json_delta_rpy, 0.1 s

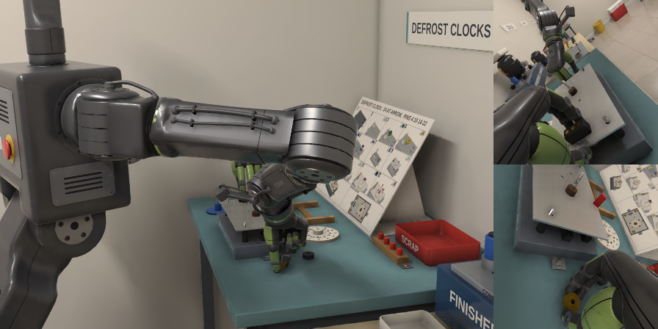R 405 -151 15, 0 1 -100, 81 59 1, 17, tips 15 29 124, 24 61 125, 6 61 125, -10 43 56, -22 42 51. L 504 115 73, -11 -29 -95, 36 88 -31, 26, tips 15 -26 124, 24 -66 126, 6 -66 126, -10 -40 59, -22 -41 53. Base. Camera -305 -1091 514, 54 80 -24, 82 -57 -3

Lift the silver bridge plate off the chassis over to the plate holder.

{"right": {"rotation": {"roll": -0.1, "pitch": -0.2, "yaw": 0.4}, "grip": 0.20, "thumb": {"thumb_x": -0.1, "thumb_y": -3.7, "thumb_z": 0.6}, "index": {"index_x": 0.7, "index_y": 2.8, "index_z": 0.5}, "middle": {"middle_x": 0.1, "middle_y": 2.7, "middle_z": 0.5}}, "left": {"position": {"x": 0.1, "y": 0.2, "z": 2.3}, "rotation": {"roll": -0.3, "pitch": 0.1, "yaw": 0.0}, "grip": 0.11}}
